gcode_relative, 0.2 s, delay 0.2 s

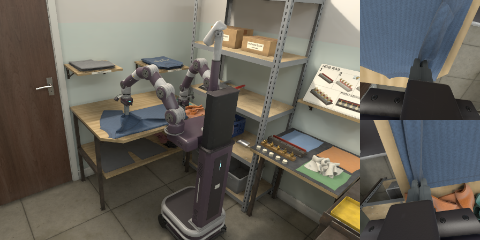R 427 -184 855, 0 0 -100, 100 0 0, 5. L 502 298 936, 0 1 -100, -100 0 0, 3. Base. Camera -1097 1117 1744, 69 -58 -43, -62 -78 6

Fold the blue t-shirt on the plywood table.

T1 G91 G1 X4.7 Y0.2 Z-7.6 A0.0 B0.0 C0.0 S7.0
T2 G91 G1 X19.3 Y0.2 Z-25.1 A0.0 B0.0 C0.0 S1.6
